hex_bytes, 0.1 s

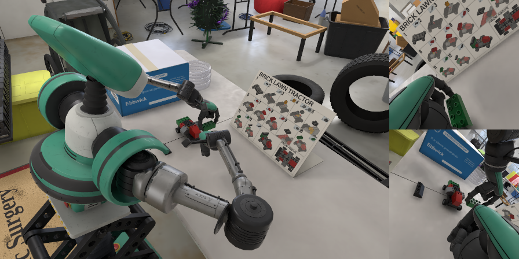R 48 781 848, -3 99 13, -17 -13 98, 0, tips 21 44 80, 17 47 124, 7 44 74, -10 40 66, -22 39 60. L 71 774 1025, 0 100 0, -84 0 -54, 39, tips 15 -9 125, 15 -81 125, 6 -45 62, -10 -43 56, -22 -42 50. Base. Camera 1629, 1 62 79, 100 -1 0

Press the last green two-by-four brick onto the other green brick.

7FA94C8277B9804812FFC8008008008008008008008008008008008008008008006B7837805800800800BFA800800800800800800800800800800800800800800800800800800
